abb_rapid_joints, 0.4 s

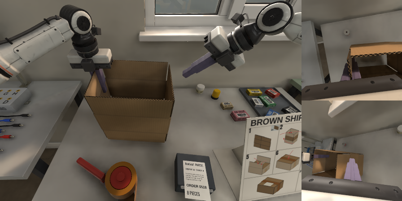R joints 99 48 -91 87 113 -58 -138, 594 -133 301, 32 59 -75, 0 -79 -62, 0. L joints 86 28 -72 70 76 -98 -141, 601 195 223, 13 0 -99, 0 -100 0, 3. Torso joints 380. Base. Head 0 43. Camera 153 0 575, 73 0 -68, 0 -100 0
T_ROB_R: MoveAbsJ [99.2,48.0,-91.0,87.3,112.9,-57.6,-137.8], vmax, fine, tool0;
T_ROB_R: g_MoveTo 0.0;
T_ROB_L: MoveAbsJ [85.7,28.0,-71.6,70.2,75.9,-98.2,-140.7], vmax, fine, tool0;
T_ROB_L: g_MoveTo 3.1;
Set_torso [380.2];
Set_base [0.0,0.0,0.0];
Set_head [-0.1,42.9];

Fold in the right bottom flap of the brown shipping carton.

T_ROB_R: MoveAbsJ [99.2,48.0,-91.0,87.3,113.0,-57.6,-138.0], vmax, fine, tool0;
T_ROB_L: MoveAbsJ [84.6,21.8,-72.7,56.5,77.2,-99.3,-147.1], vmax, fine, tool0;
T_ROB_L: g_MoveTo 0.4;
Set_base [-0.1,0.1,0.0];
